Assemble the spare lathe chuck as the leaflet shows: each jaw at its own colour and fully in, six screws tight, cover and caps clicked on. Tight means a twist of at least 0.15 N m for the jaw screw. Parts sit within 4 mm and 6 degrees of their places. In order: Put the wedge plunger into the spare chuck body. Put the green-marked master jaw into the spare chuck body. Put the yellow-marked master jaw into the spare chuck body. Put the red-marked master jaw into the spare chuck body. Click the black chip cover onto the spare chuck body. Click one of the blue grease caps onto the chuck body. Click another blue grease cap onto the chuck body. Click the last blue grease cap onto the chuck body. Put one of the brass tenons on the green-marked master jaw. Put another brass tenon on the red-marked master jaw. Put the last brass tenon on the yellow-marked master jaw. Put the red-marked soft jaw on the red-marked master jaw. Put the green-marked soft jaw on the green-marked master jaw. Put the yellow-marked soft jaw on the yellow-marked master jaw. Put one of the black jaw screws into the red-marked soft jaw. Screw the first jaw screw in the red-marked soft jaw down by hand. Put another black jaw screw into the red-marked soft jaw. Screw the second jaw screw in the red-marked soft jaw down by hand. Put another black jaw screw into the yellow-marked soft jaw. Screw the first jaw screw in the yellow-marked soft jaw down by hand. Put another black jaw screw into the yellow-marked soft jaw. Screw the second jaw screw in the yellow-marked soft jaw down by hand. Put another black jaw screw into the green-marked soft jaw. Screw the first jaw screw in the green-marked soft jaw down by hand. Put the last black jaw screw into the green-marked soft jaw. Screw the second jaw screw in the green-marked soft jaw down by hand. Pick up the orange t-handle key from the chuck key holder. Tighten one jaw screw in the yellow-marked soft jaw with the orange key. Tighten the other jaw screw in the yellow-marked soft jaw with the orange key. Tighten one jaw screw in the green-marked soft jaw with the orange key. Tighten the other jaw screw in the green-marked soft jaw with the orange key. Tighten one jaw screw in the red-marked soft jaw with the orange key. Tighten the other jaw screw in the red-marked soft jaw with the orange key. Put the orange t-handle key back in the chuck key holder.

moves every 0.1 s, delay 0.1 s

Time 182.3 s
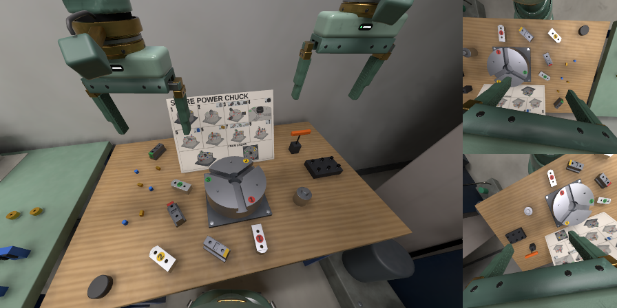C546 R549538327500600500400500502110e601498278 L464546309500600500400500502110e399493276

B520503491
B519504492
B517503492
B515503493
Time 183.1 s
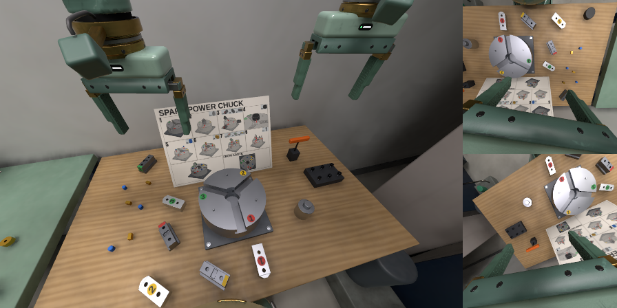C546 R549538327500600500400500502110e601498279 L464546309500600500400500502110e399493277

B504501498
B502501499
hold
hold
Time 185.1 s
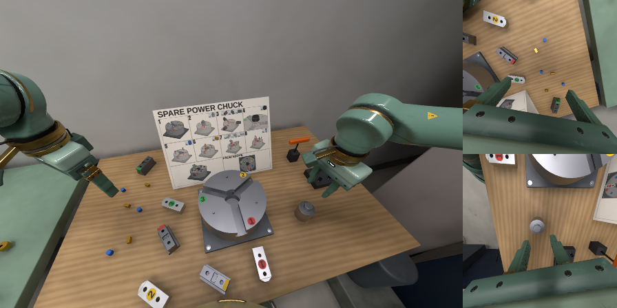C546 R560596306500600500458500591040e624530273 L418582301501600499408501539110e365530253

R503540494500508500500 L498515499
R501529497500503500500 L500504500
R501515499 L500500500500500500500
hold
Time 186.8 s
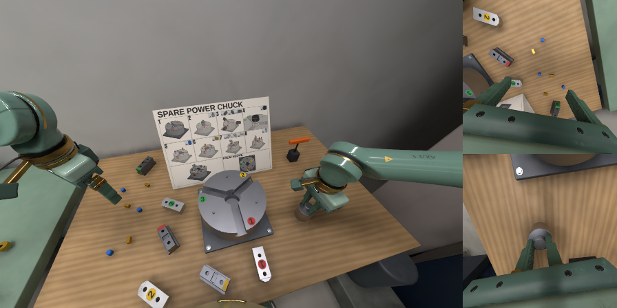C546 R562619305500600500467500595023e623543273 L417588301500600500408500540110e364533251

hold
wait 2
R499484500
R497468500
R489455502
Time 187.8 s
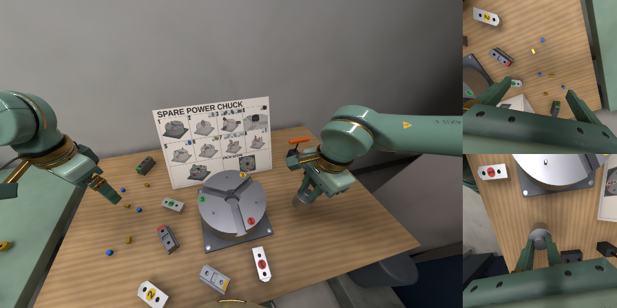C546 R552596305500600499467501595023e620533278 L417588301500600500408500540110e364533251

R447482503
R447487502
R447487503
R446487502
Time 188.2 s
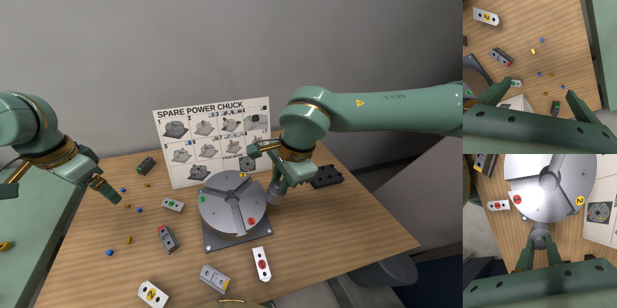C546 R529590307500600500468500595023e603529292 L417588301500600500408500540110e364533251

R446488502
R446489503
R451493502
R469503501
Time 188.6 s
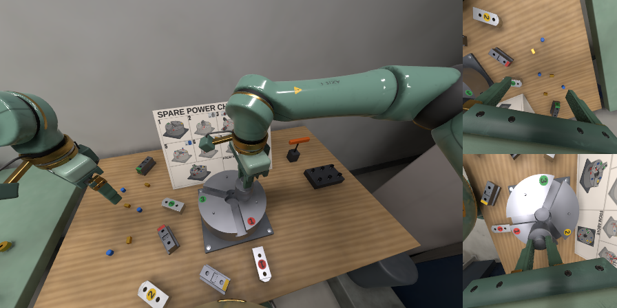C546 R506586308500600500468500595023e581527302 L417588301500600500408500540110e364533251

R488512500
R499509500
hold
R500497500
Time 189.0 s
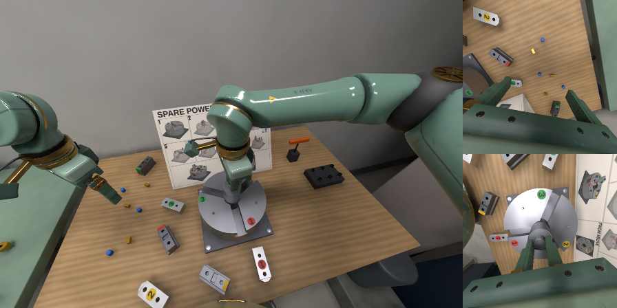C546 R501591308499600500468500595023e573529304 L417588301500600500408500540110e364533251

hold
hold
R500499499500501499500
R500501500
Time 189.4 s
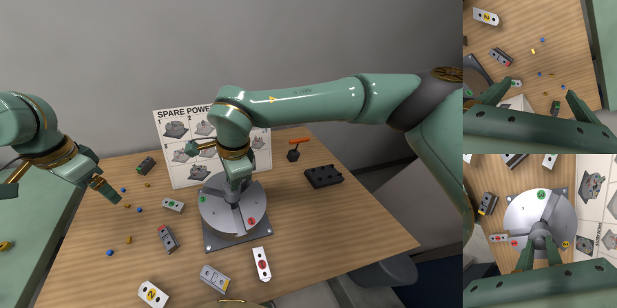C546 R501591308499600500468500595023e573529304 L417588301500600500408500540110e364533251

R500502500
R500502500
R500502500
R500501499
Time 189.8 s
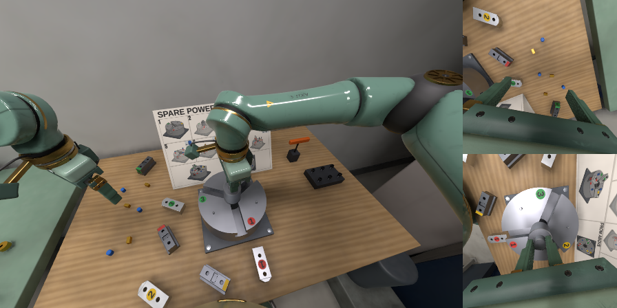C546 R501593309500600500468500595023e572530304 L417588301500600500408500540110e364533251

R500502499
R500502499
R500502499
R500502499
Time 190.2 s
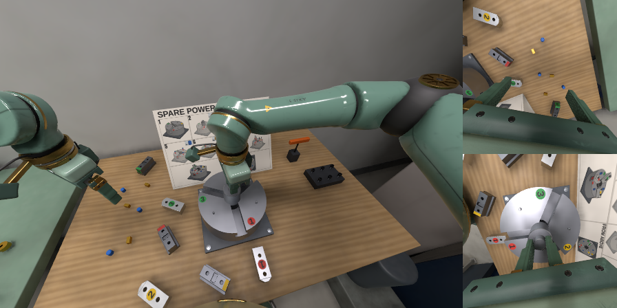C546 R500595309500600500468500595023e572532304 L417588301500600500408500540110e364533251

R500502499
R500502499
R500502499
R500502499
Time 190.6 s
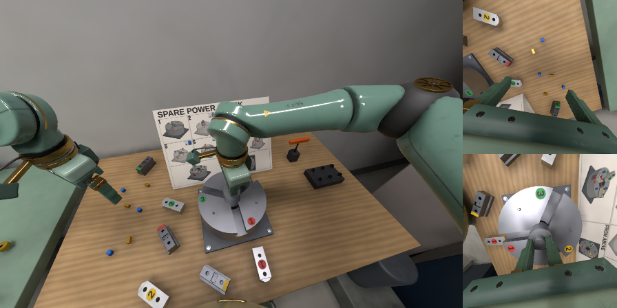C546 R500598309500600500468500595023e572533305 L417588301500600500408500540110e364533251

R500502499
R500502499
R500502499
R500502499
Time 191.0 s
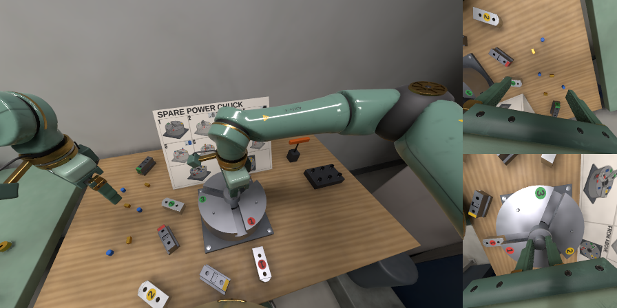C546 R500600309500600500468500595023e572534305 L417588301500600500408500540110e364533251

R500502499
R500502499
R500502499
R500502499
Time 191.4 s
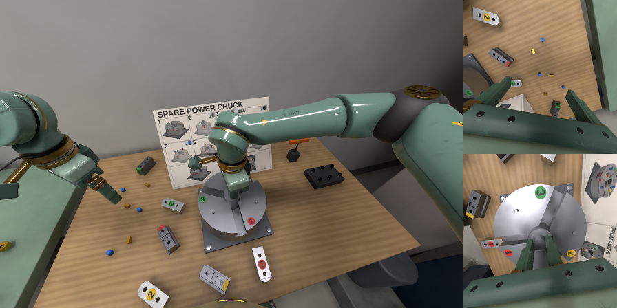C546 R501603309500600500469500595023e572536305 L417588301500600500408500540110e364533251

R500502499
R500502499
R500502499
R500502499
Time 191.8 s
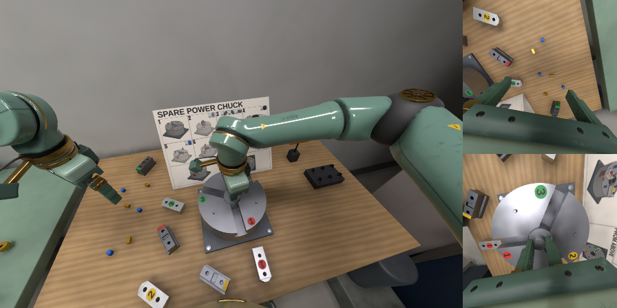C546 R501605309500600500468500595023e572537305 L417588301500600500408500540110e364533251

R500501499
R500502499
R500502499
R500502499
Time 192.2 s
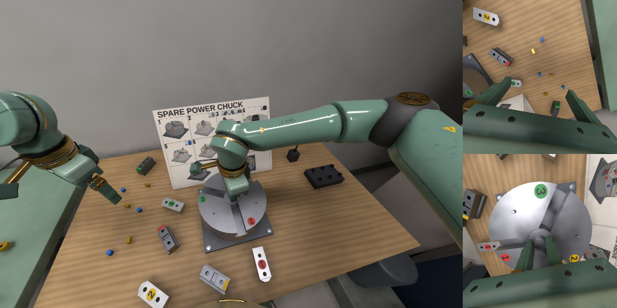C546 R501607309500600500468500595023e571539305 L417588301500600500408500540110e364533251

R500502499
R500502499
hold
R500500499
hold
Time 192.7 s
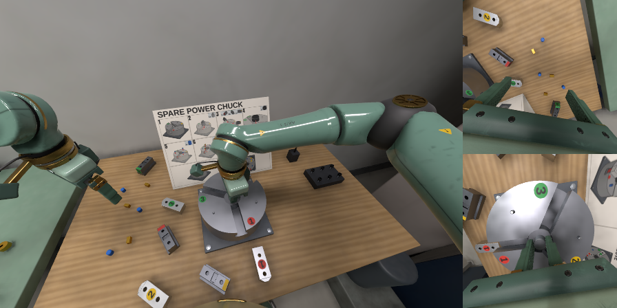C546 R501609309500600500468500595023e571540305 L417588301500600500408500540110e364533251

R500497499
hold
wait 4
R500500500500500500514 L498506510500509500480
R500497500500500500510 L496513522500518500500
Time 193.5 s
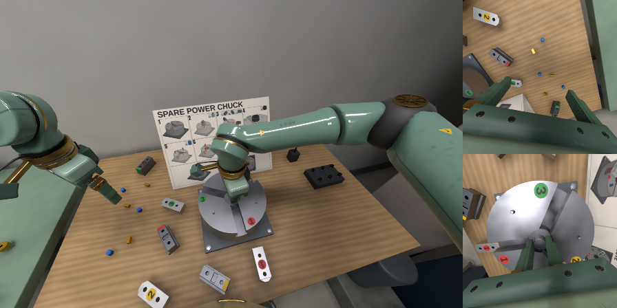C546 R501609309500600500468500595023e571540305 L417588302500600500409500541110e364533251

R500485500 L494519533500526500500
R504473499 L494522539501531500500
R521473497500503500500 L493524541501533500500
R539480495500506500500 L493523541501533500500
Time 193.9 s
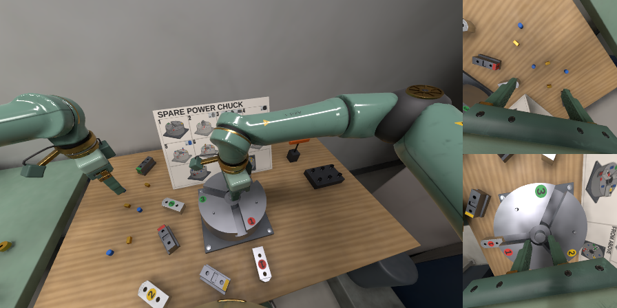C546 R502601309500600500469500595033e573536305 L414597316500600499433500574090e368533260

R550487494500507500500 L494523541501533500500
R553492493499507499500 L494523541501533500500
R554494493499508499500 L492524542501534499500
R553494493499508499500 L492524542502533499500e519512527
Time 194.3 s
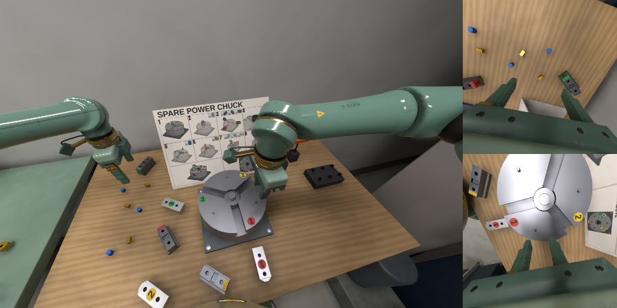C546 R523596306500600500479500598033e592531299 L411607334500600499476501597090e374537273

R553494493500508499500 L493524541502533500500
R554494493500508499500 L493523540502532501500
R554493493499507500500 L494519534502527500500
R553494493499507500500 L495514525502520500500
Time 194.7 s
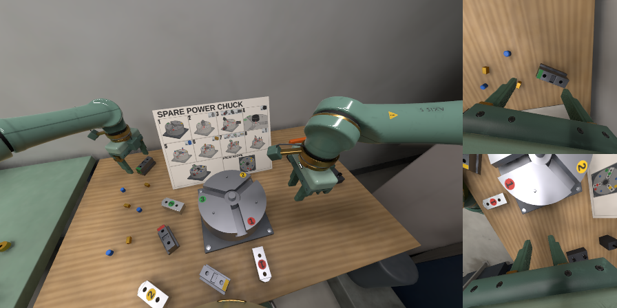C546 R546593303500600501491499600033e613530284 L408617352500600499524501597090e384543285

R554494493500508499500 L497507513501511500500
R554494493500508499500 L499502504
R554494493499508499500
R553494493499508499500
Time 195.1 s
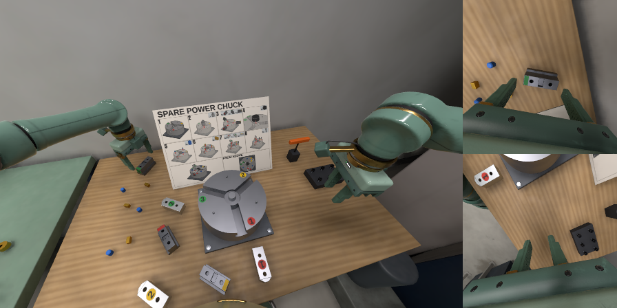C546 R569590300499600501502499600033e629531264 L408620357501600499538501593090e389547289

R544495494500507499500
R534496495500505499500
R519498498
R507499499
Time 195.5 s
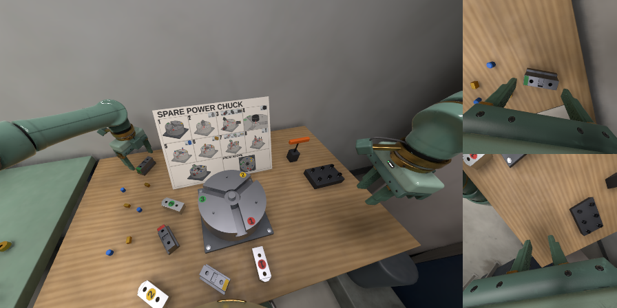C546 R586588298499600501510499599033e636535246 L407620357500600500537500593090e389547289

hold
R500500500
hold
hold
hold
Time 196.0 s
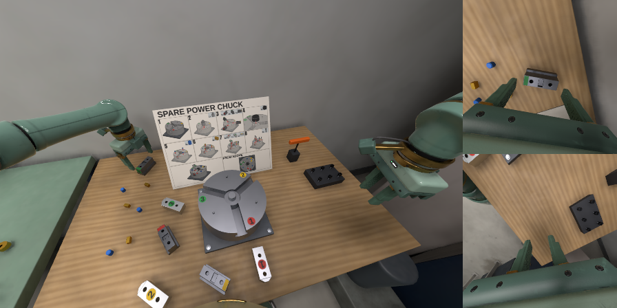C546 R587588298500600500510500599033e636535245 L408620357500600500537500593090e389547289

L500499499
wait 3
L500506501501498500500
L499513502501496501500
L499515502
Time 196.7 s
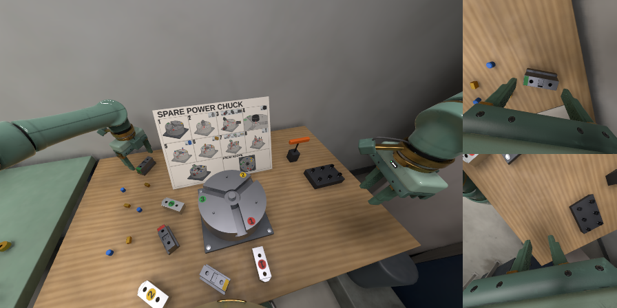C546 R587588298500600500510500599033e636535245 L408621357501600500536500593090e389548289

L500513500
L500507499
hold
L500500500
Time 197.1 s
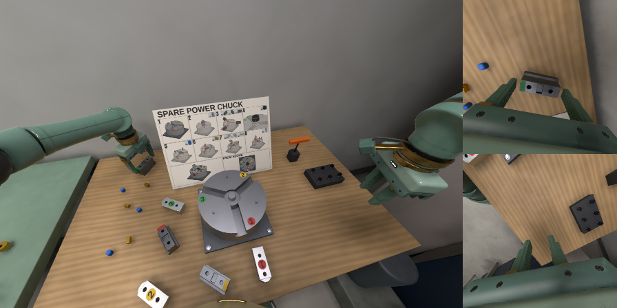C546 R587588298500600500510500599033e636535245 L407627357500600500534500594090e390550290

L500500500500500500474
hold
hold
hold
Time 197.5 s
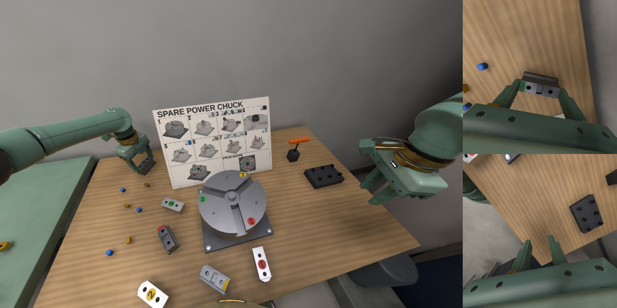C546 R587588298500600500510500599033e636535245 L407627357500600500534500594076e390550290

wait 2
L500485499
L501471496500502500500
L505468480501510499500
L508473462500519499500e472483474
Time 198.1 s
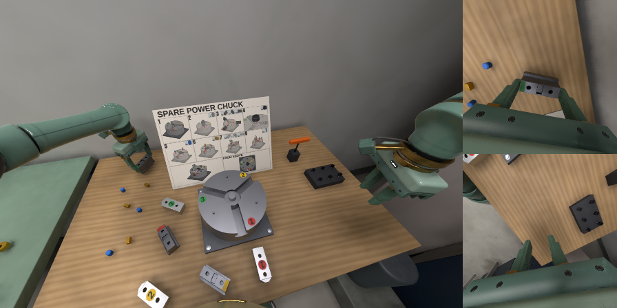C546 R587588298500600500510500599033e636535245 L407621356499600500535500594076e389548289

L510480453500525500500e472486470
L513485450500528500500e475491470
L519489451499530499500
L526489456499532499500
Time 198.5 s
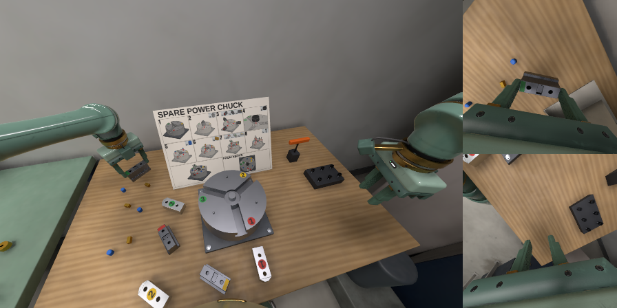C546 R587588298500600500510500599033e636535245 L412614338499600501565499576076e377543276

L534490463499534500500
L542491471499534500500
L548494482500533499500
L552496492500531499500
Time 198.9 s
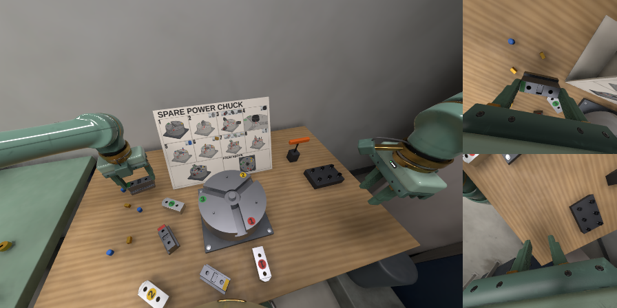C546 R587588298500600500510500599033e636535245 L425611322500600500593500536076e374542273

L554497497500529500500e529500535
L553498500500527500500e532500535
L549498502500524499500e531502530
L543498501500521499500e530503525
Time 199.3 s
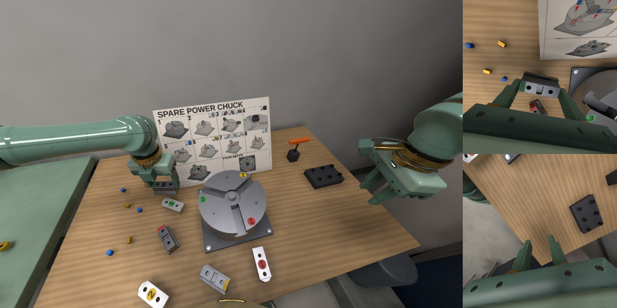C546 R587588298500600500510500599033e636535245 L448610320499600500600501493076e385543286

L532497499500513499500e522501517
L521497497500506499500e515500511
L510498497
L503498499
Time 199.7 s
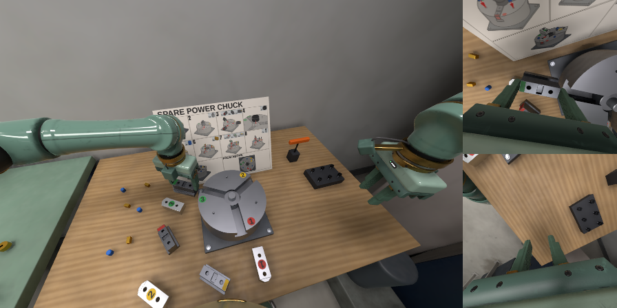C546 R587588298500600500510500599033e636535245 L462610320500600499596500472076e395544294

hold
hold
hold
L502498499501500501500
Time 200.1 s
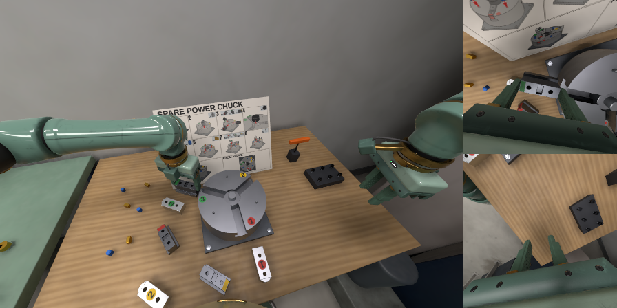C546 R587588298500600500510500599033e636535245 L463610320501600499596499472076e396544295

L503498498
L504497498501500500500
L504497499
L504498499
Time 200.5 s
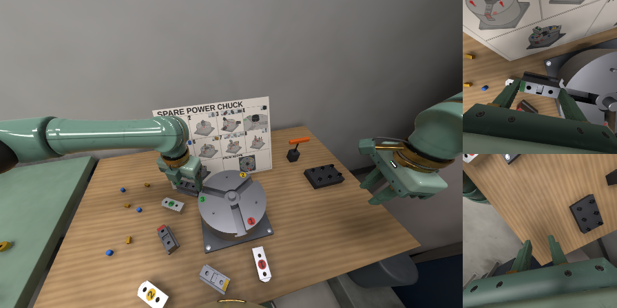C546 R587588298500600500510500599033e636535245 L465610320500600501596500472076e397544295

L504498498
L504498498
L503498498
L502498499
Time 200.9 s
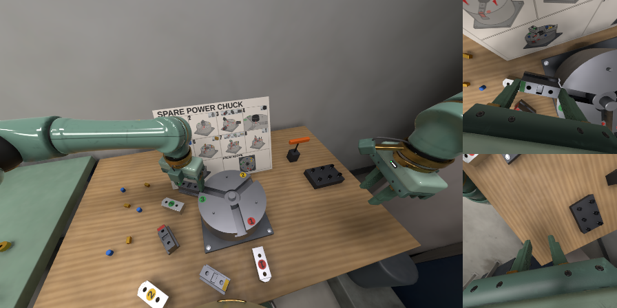C546 R587588298500600500510500599033e636535245 L466610319500600501596500472076e398544296

L503498499
L504498498
L504497498
L503497498
